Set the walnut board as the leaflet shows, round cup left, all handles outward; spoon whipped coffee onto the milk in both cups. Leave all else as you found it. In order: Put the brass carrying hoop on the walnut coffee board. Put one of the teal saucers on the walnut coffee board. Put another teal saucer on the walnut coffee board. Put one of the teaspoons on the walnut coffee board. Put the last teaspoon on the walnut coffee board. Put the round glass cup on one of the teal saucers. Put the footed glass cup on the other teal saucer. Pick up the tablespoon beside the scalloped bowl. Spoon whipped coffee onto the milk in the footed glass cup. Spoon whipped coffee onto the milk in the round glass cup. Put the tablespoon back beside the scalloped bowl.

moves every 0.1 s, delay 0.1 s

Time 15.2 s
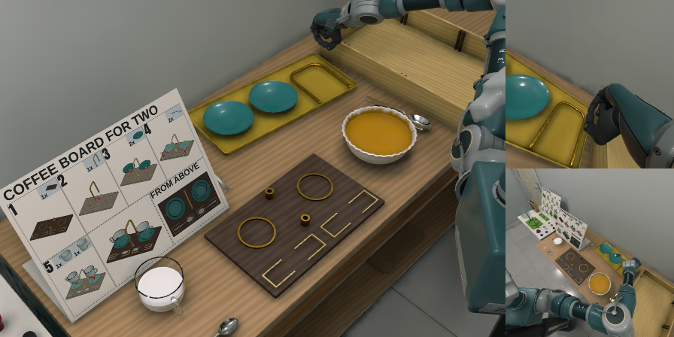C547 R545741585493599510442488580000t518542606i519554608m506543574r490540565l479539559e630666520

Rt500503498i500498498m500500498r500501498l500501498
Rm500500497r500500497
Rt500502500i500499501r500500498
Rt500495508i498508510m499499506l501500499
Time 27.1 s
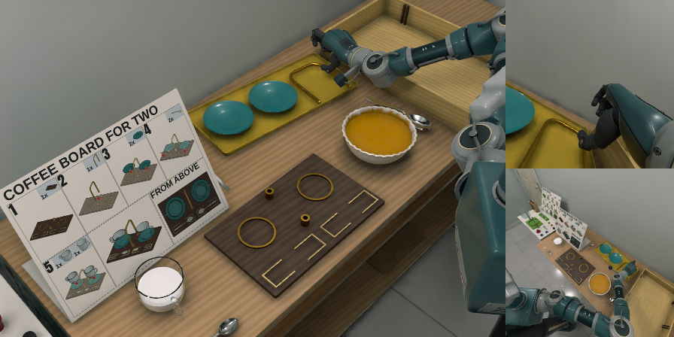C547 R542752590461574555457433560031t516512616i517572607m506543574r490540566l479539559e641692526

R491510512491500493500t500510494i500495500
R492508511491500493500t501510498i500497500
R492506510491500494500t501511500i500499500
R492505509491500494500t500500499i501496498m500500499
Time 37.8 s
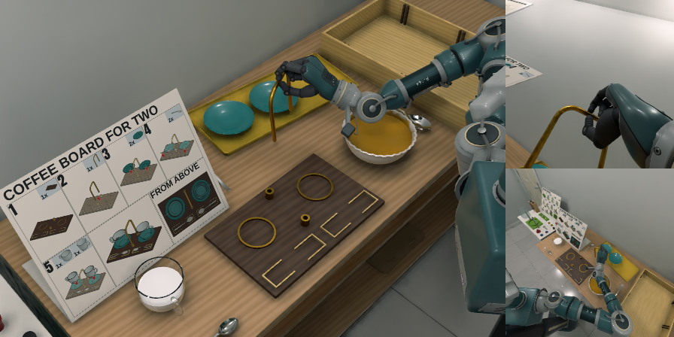C547 R510723526408528527473404506000t517535606i519555608m507545563r490543556l478542551e636702530

R479497470501489500500
R481498474501490500500
R486498480501492501500
R490499486500494501500
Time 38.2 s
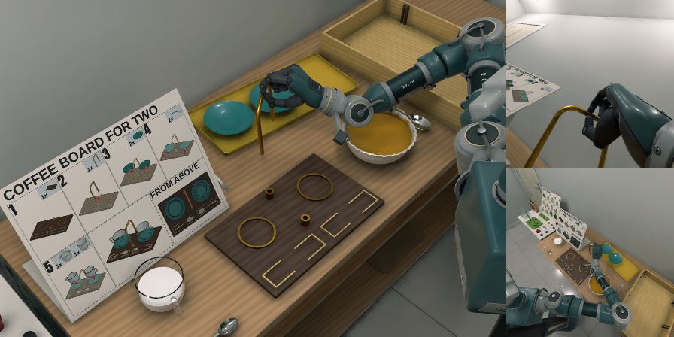C547 R501722514405527513473404500000t517535606i519555608m507545563r490543556l478542551e628705533

R495499492
R499499496t501506497
hold
hold
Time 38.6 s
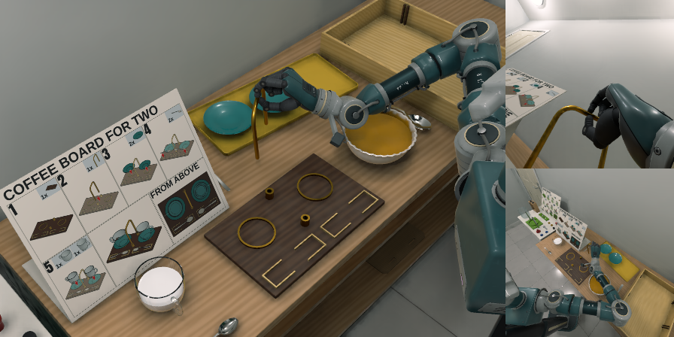C547 R499722511404526510473404499000t517535606i519555608m507545563r490543556l478542551e624706533

hold
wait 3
R501499498 B500499500
R501499497 B499498501
R500499496 B499497501
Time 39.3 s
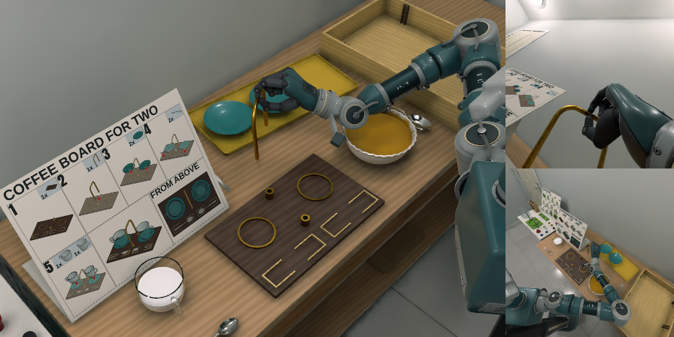C547 R499722511404526510473404499000t517535606i519555608m507545563r490543556l478542551e624706534

R500499496 B498496502
R499499495 B498495502
R499499494500501500500 B497494502
R499499494 B497493502
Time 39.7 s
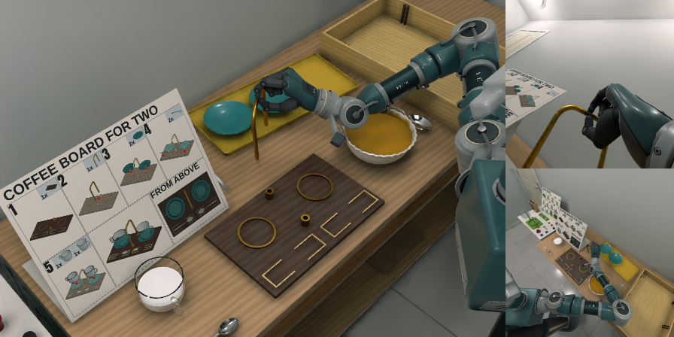C547 R499722511404527509473404499000t517535606i519555608m507545563r490543556l478542551e624706535

R500499493 B497492503
R499499493 B497491503
R499499492501501500500 B496490504
R498498492 B496489504
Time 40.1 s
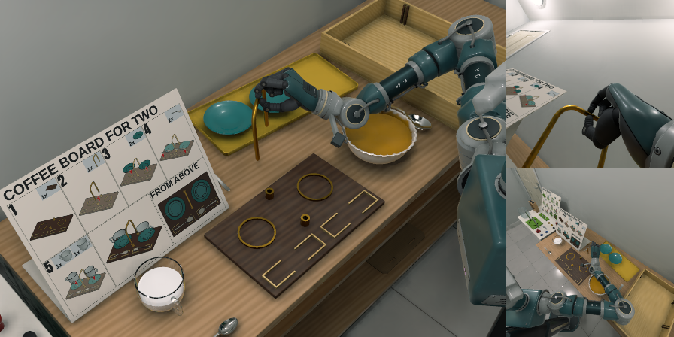C547 R499722511404527509473404499000t517535606i519555608m507545563r490543556l478542551e623707539

R499498491500501500500 B495489504
R498499490 B495488504
R498499490500501500500 B495487505
R498499490 B495486505
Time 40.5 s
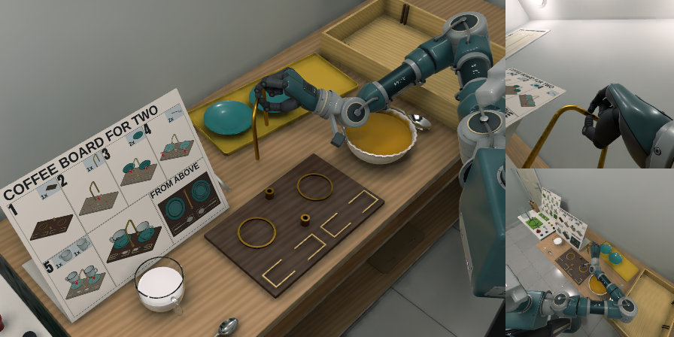C547 R499722511404527510473404499000t517535606i519555608m507545563r490543556l478542551e621708543

R497499490500501500500 B494486505
R498499488 B494486505
R498498488500501500500 B494485506
R497499488500501500500 B494485506
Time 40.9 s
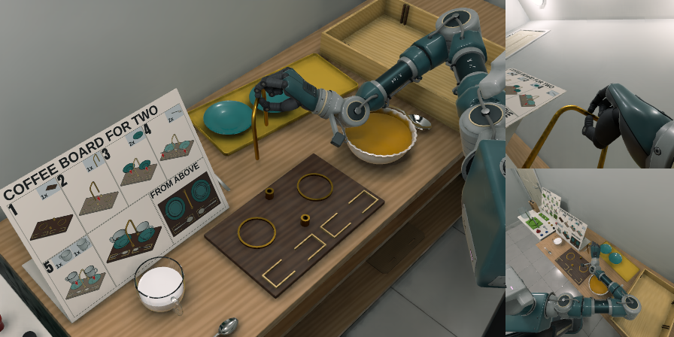C547 R499722511404527510473404499000t517535606i519555608m507545563r490543556l478542551e618709549

R497499489500502500500 B494484506
R497499488 B494484505
R497499487500501500500 B493483506
R497500487500501501500 B493483506
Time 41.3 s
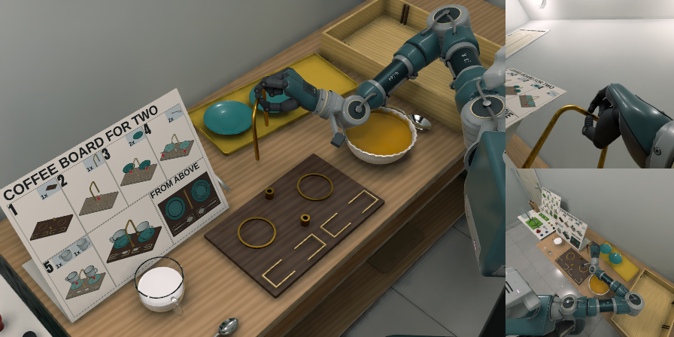C547 R499722511404527510473404499000t517535606i519555608m507545563r490543556l478542551e614710556

R498499487 B493483506
R497499488500501500500 B494483506
R497499488501502500500 B493483506
R497499487 B493483506
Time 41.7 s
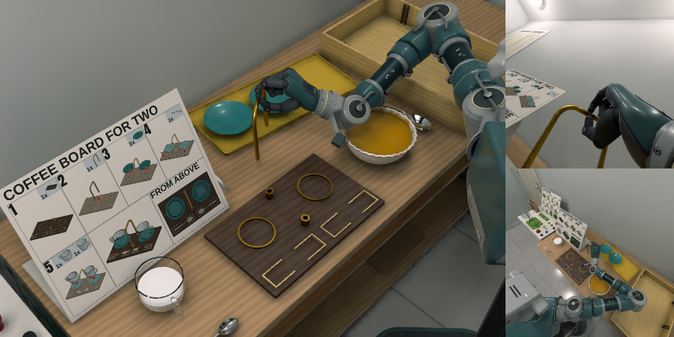C547 R499722511404526510473404499000t517535606i519555608m507545563r490543556l478542551e610712562

R498499488500501500500 B493484506
R498499488500501500500 B494484506
R497499488500502500500 B494484506
R497499488 B494484506
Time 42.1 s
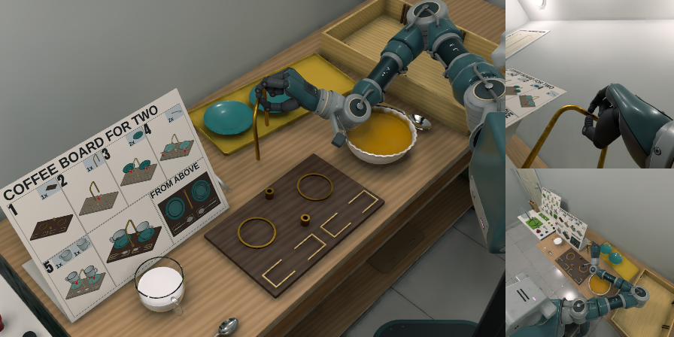C547 R499722511404527510473404499000t517535606i519555608m507545563r490543556l478542551e605714567

R497499489500501500500 B494484506
R498499489500501500500 B494485505
R498499489500501500500 B494485505
R498500489500501500500 B494486505
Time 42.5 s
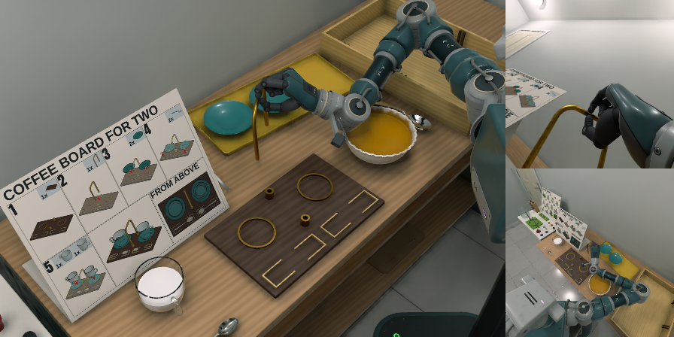C547 R499722511404527510473404499000t517535606i519555608m507545563r490543556l478542551e600716572

R498499489500501500500 B494487505
R498499491e489501495 B495488505
R498499490e490500496 B495488504
R498499492500501500500t502506496e491501496 B496488504
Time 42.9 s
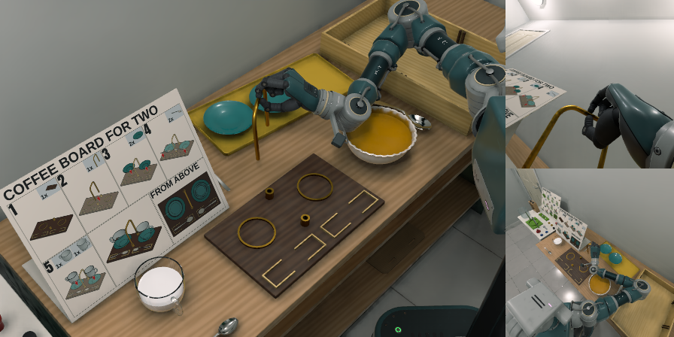C547 R499722510404527510473404499000t517535606i519555608m507545563r490543556l478542551e596718575

R499500492e492501497 B496489504
R499499493 B496490504
R499499493 B496492503
R500499493500501500500 B497493503
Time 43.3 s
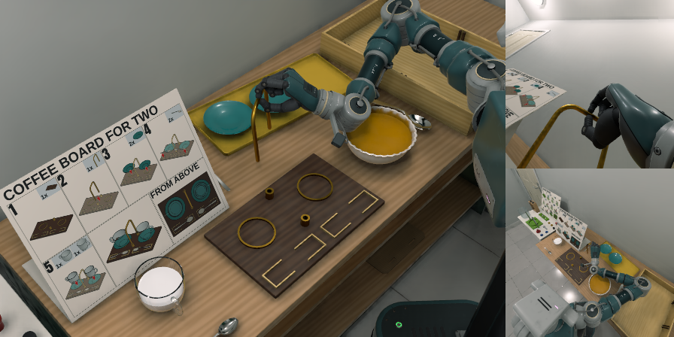C547 R499722511404527510473404499000t519535606i519555608m507545563r490543556l478542551e592718578

R500499494 B497493502
R499499495 B498494502
R500499497 B498495502
R501499497 B499496502
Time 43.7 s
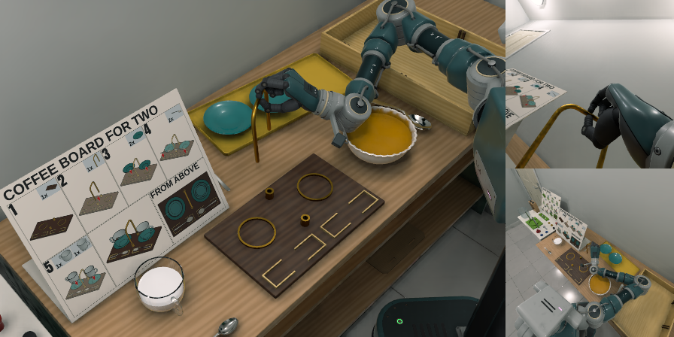C547 R499722511404527510473404499000t519535606i519555608m507545563r490543556l478542551e590719579

R501499496 B499497501
B499498500
hold
R501499499
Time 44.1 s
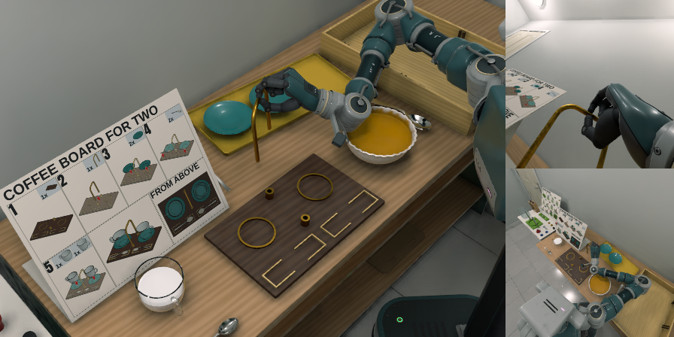C547 R499722511404527510473404499000t519535606i519555608m507545563r490543556l478542551e589719580

hold
hold
hold
B500500501
B499496509
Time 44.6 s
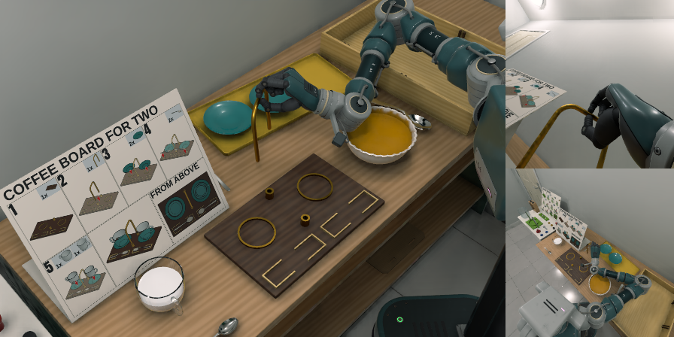C547 R499722511404527510473404499000t519535606i519555608m507545563r490543556l478542551e589719580

B498488526
B497480545
B497474558
B497472561
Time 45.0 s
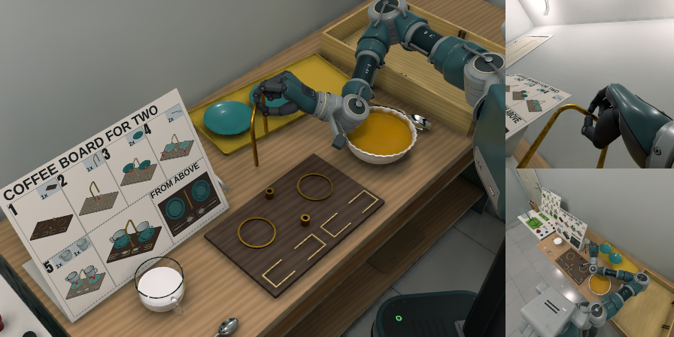C547 R497722505404527503473404497000t519535606i519555608m507545563r490543556l478542551e582719580

B497475556
B497481543
B498490524
hold
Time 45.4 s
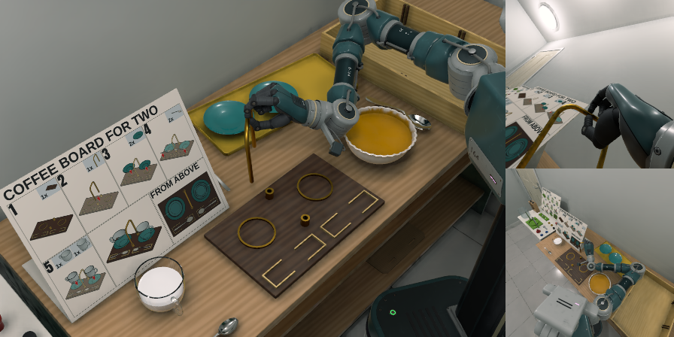C547 R493722494404527489473404494000t519535606i519555608m507545563r490543556l478542551e565719580

hold
hold
hold
hold
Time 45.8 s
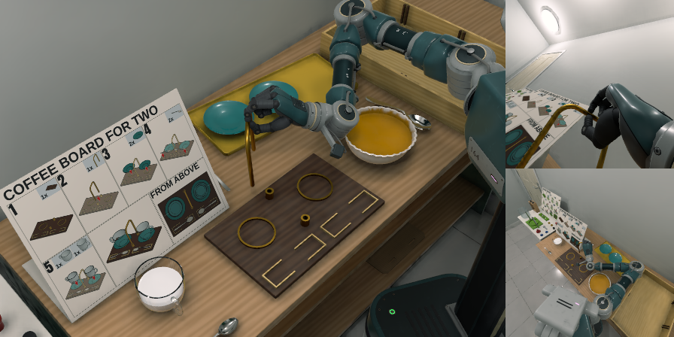C547 R493722491405527487474404493000t519535606i519555608m507545563r490543556l478542551e564719579

hold
hold
hold
R504500497500497500500
R506500495500495500500t500506497
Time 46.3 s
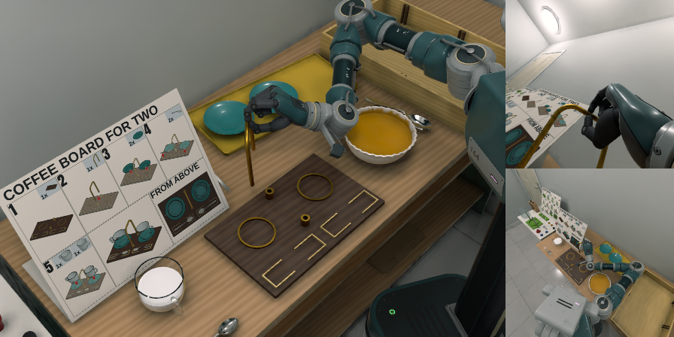C547 R492722491405527487474404493000t519535606i519555608m507545563r490543556l478542551e564719579

R509500493500492500500
R510500491500490501500
R512501490500488501500
R513502489500487501500
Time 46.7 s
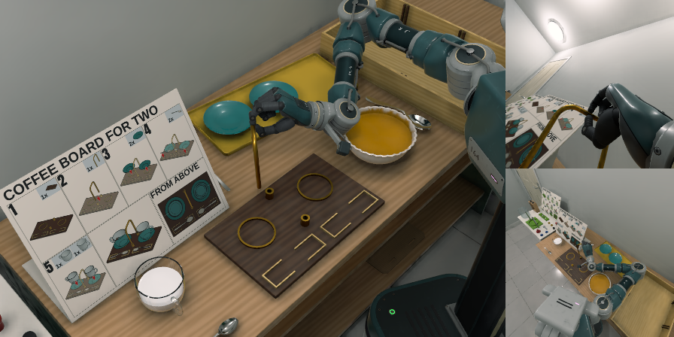C547 R495722488406527477475404490000t518535606i519555608m507545563r490543556l478542551e566718581

R514501487500486500500
R514501487500485500500
R514501487500485501500
R513502487500485501500
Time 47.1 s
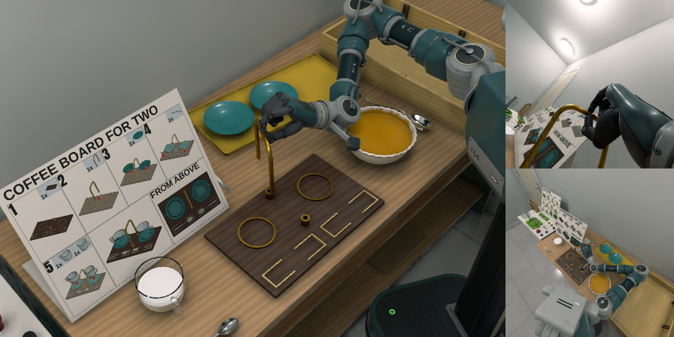C547 R501723482413526457478404485000t518535606i519555608m507545563r490543556l478542551e570718584

R513502487500485500500
R513501487500485500500
R513501487499485501500
R513501487499485501500
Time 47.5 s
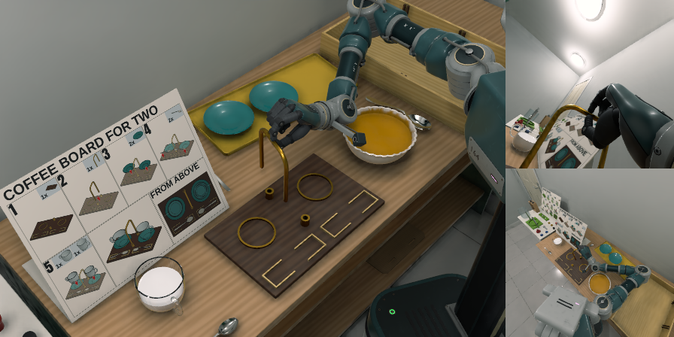C547 R506724476424525440483403481000t518535606i519555608m507545563r490543556l478542551e573717586

R512502488500486500500
R512502489501487500500
R510501490500489501500
R509502491500491501500
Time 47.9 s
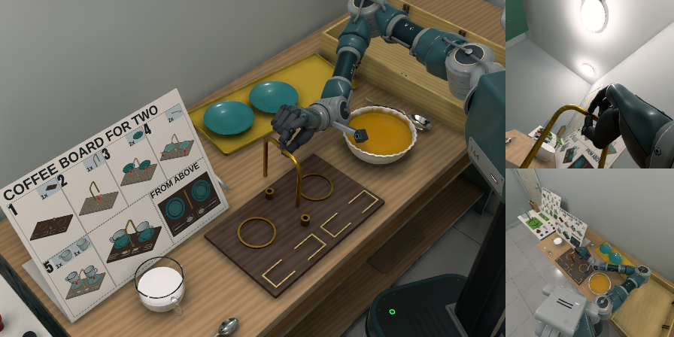C547 R511725471437525426487403478000t518535606i519555608m507545563r490543556l478542551e573717586

R506506493500493500500e496497498
R504510496500496500500e497500498
R502506497e498501499
R502503498
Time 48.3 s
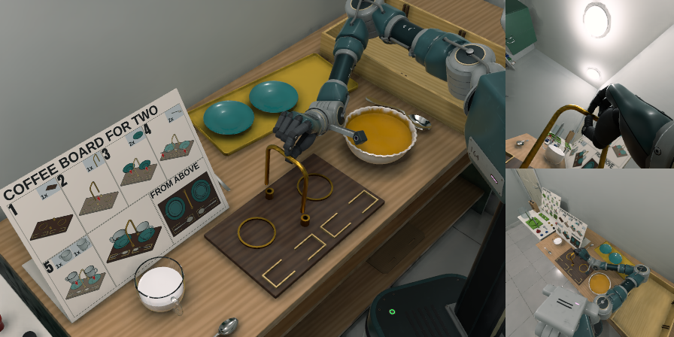C547 R513728469443524421490403478000t518535606i519555608m507545563r490543556l478542551e571717585

hold
hold
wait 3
R501495499499500499500
R501492498497500497500
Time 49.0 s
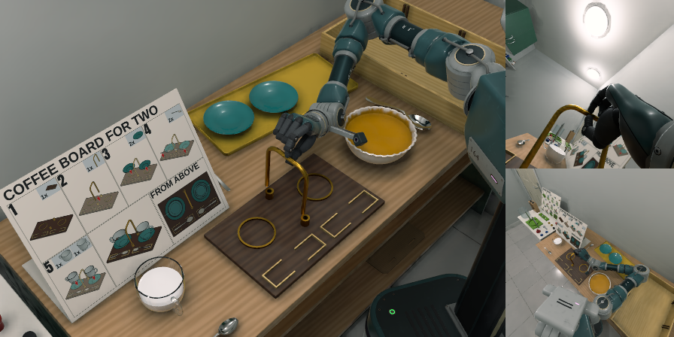C547 R513728469443524421490403478000t518535606i519555608m507545563r490543556l478542551e571718585

R501495496496501497500
R501501495497501497500
R501503496
hold
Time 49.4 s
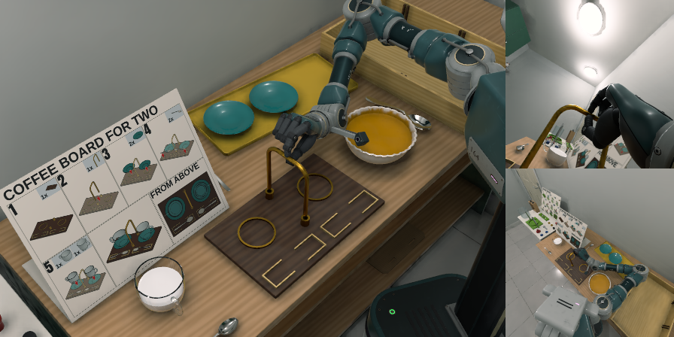C547 R513727467444523421485403482000t518535606i519555608m507545563r490543556l478542551e570718584

hold
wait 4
R502502499499500500500
R502504499
R502506499499501500500
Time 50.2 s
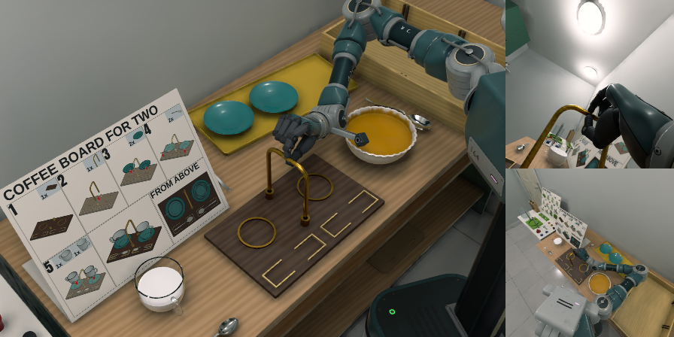C547 R513728467444523420485403483000t518535606i519555608m507545563r490543556l478542551e570719584

R502505500
R502505500501500499500
R502504501502500498500
R502504501503500497500
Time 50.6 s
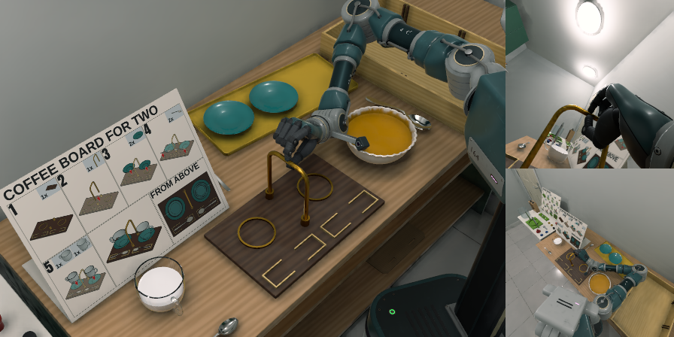C547 R513730467443523421485403483000t518535606i519555608m507545563r490543556l478542551e569720584

R503504500504500496500
R503504500504500496500
R503504500504500496500
R502504500504500497500
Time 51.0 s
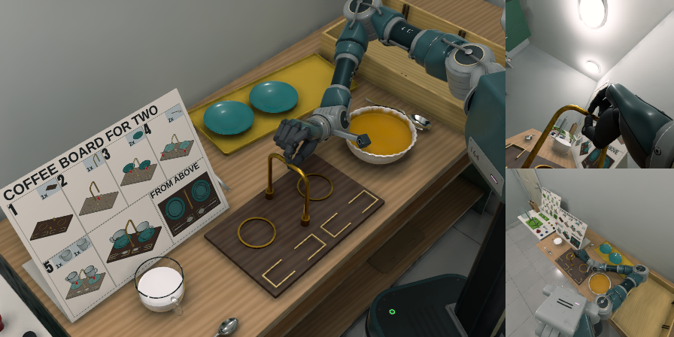C547 R514732468445529422480404479000t518535606i519555608m507545563r490543556l478542551e571719585

R502502500503500497500
hold
R502500499
hold
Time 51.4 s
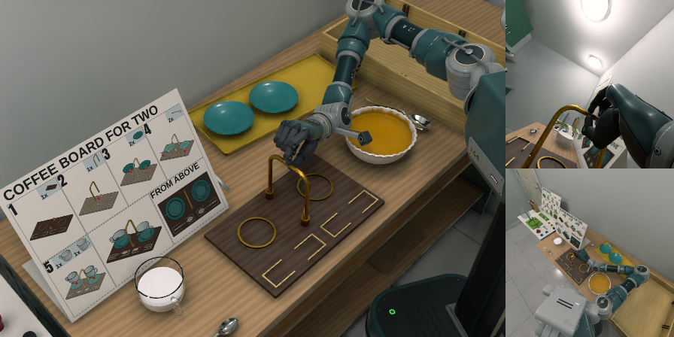C547 R514734468446534423476406475000t518535606i519555608m507545563r490543556l478542551e572718585

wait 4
Rt500503499i501497499
Rt500499500i500499500
Ri500501500
Rt500498500i499502500
Rt500497500i500503499
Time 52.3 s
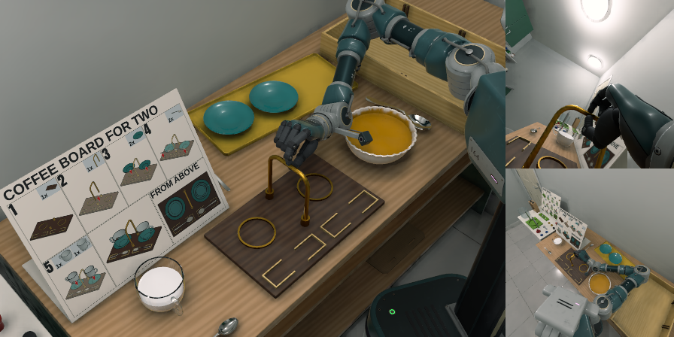C547 R514734468446534423476406475001t518534606i519556609m507545563r490543556l478542551e572718585

Rt500496500i500503499
Rt500492501i499510499m500499504r500500503l500499503
Rt499493500i498510500m500498507r500499504
Rt499496500m500498508r500498507l501498506
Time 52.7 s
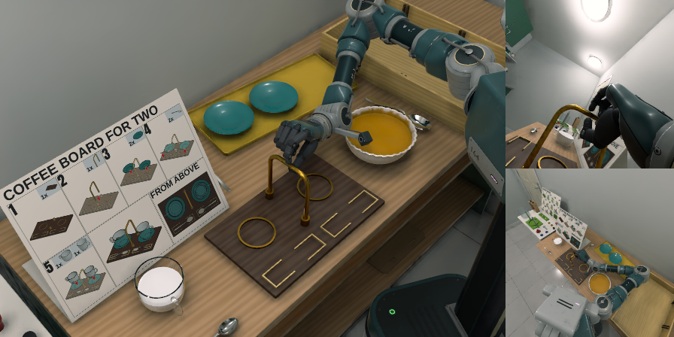C547 R514734468446534423476406475010t518528606i518563607m507544565r490542557l478541552e572718585

Rm500500506l500499503
Rm500501504r500500504l500500503
Rm500501503r500500502l500500502
Rr500500502
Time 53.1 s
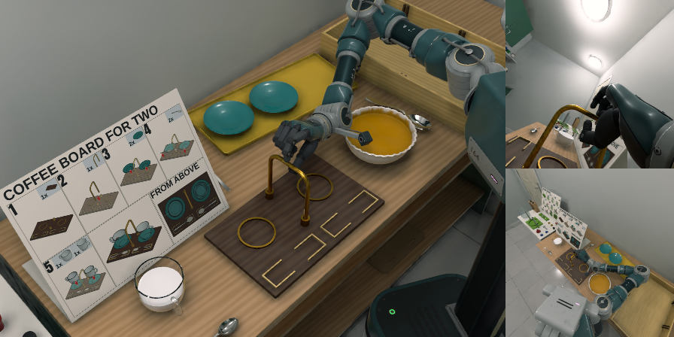C547 R514734468446534423476406475015t517526606i517568608m507543573r490541564l478540557e572718585

hold
Rr500500502l501500501
hold
R503498505501501499500
R505495515502502497500l500499501
R504494525503505494500
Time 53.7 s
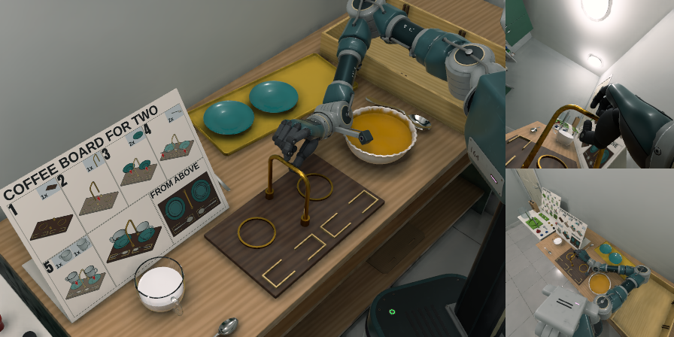C547 R515734470446536424474407475015t517526606i517568608m507544574r490541566l479540559e573718586

R499496530505508490500
R493499529507510487500
R490500526508511486500
R489501523508511486500
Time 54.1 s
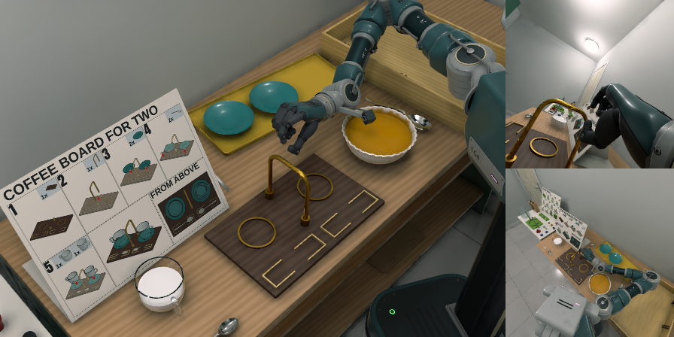C547 R513733483444549434457414472015t517526606i517568608m507544574r490541566l479539560e584713592

R488502522507511486500
R487502522507511485500
R487503521507511485500
R488503520507511486500
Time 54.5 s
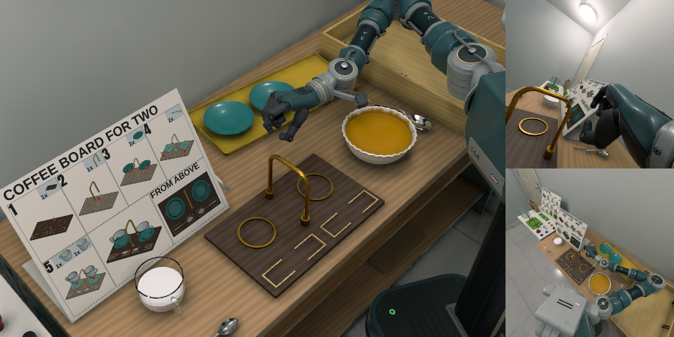C547 R507735493447567448436428472015t517526606i517568608m507544574r490541566l479539560e590710595

R488504520508512486500
R488503520508512485500
R490503520508511485500
R492504520508511485500
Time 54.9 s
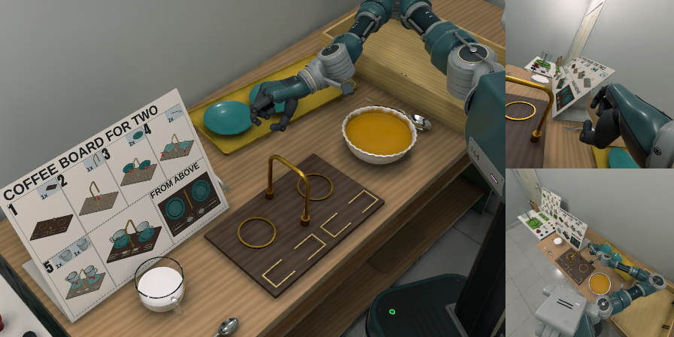C547 R502737502455582464419446478015t517526606i517568608m507544574r490541566l479539560e590709594

R494504520508511486500
R495503520507511486500
R498503520508511485500
R500502520508511485500
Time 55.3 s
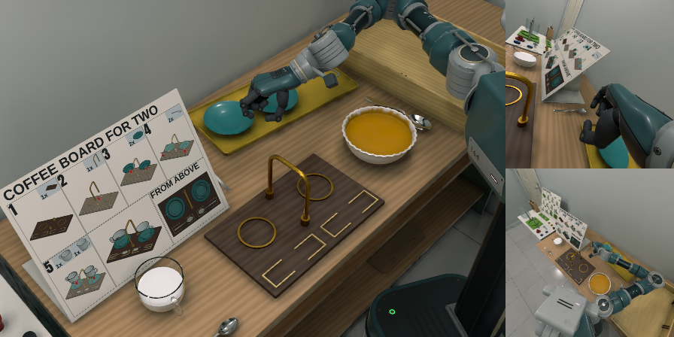C547 R500740512469593479407466487015t517526606i517568608m507544574r490541566l479539560e587709593

R502503520508511485500
R502504521508511486500
R501505522508511486500
R500505520507510488500e491496496
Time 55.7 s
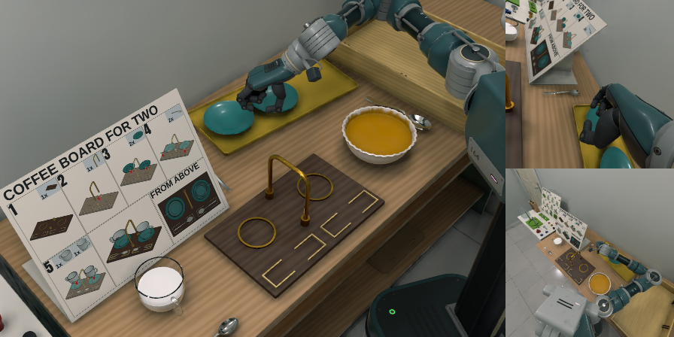C547 R501742521488599493401487500015t517526606i517568608m507544574r490541566l479539560e582709591

R499505515505508490500
R500504509504505494500
R501502504502503497500
hold
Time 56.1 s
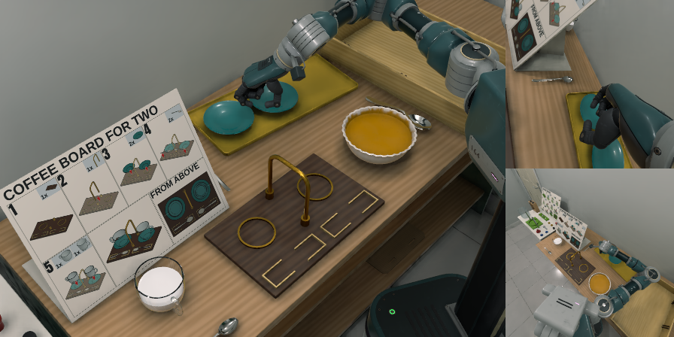C547 R501744527500600500400500509015t517526606i517568608m507544574r490541566l479539560e578708590

R501499499500500500500
R501499499
hold
B501502498
B503508492
B506516483
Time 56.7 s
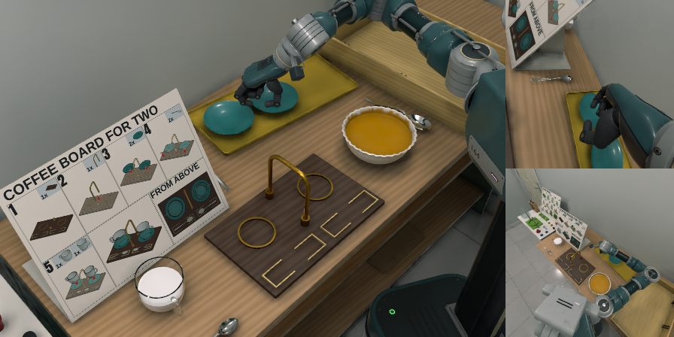C547 R501744527500600500400500510015t517526606i517568608m507544574r490541566l479539560e578708589

B510524473
B513532464
B517540455
B519547448
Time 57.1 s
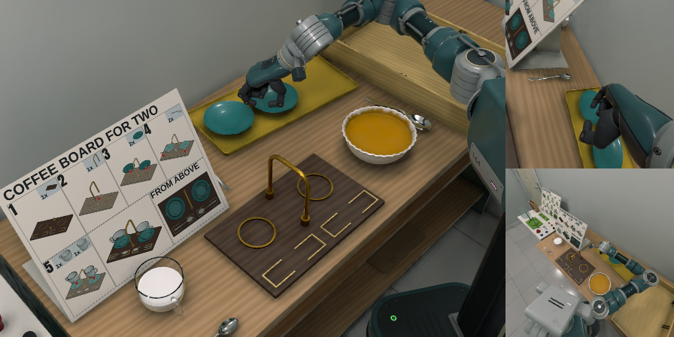C547 R504744528500600500401500516015t517526606i517568608m507544574r490541566l479539560e584708584

B523552441
B525556436
B527560431
B529564428
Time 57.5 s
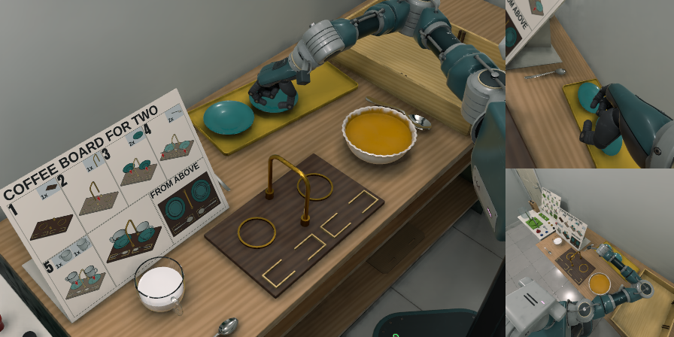C547 R510743527500600500405500532015t517526606i517568608m507544574r490541566l479539560e599708570

B530566425
B531567423
B531567423
B531567424
